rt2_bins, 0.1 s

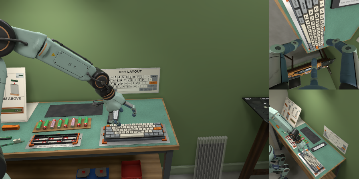R 352 -361 144, 28 -35 -89, 81 -42 41, 74, tips 0 -45 146, 39 23 147, -39 23 147. Base. Camera -372 -505 716, 86 11 -50, 14 -99 1

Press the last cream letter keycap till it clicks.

0 124 132 135 119 121 131 121 128 128 128 128 128 128 128 128 128 128 128 128
